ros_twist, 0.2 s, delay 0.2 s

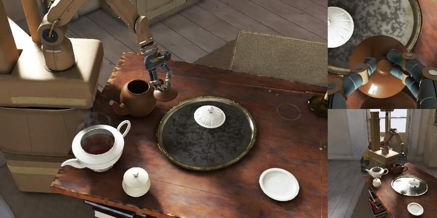R 442 -89 604, 43 -43 -80, -62 -78 8, 12, tips 0 -13 122, 10 12 123, -10 14 124. Camera 482 -1123 1543, -3 70 -71, 100 6 1

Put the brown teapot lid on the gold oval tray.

twist: {linear: {x: 0.103, y: -0.065, z: -0.179}, angular: {x: -0.01, y: 0.00, z: 0.07}}
gripper: {position: 0.000}
thumb: {thumb_x: 0.000, thumb_y: 0.000, thumb_z: 0.000}
index: {index_x: 0.000, index_y: 0.000, index_z: 0.000}
middle: {middle_x: 0.000, middle_y: 0.000, middle_z: 0.000}
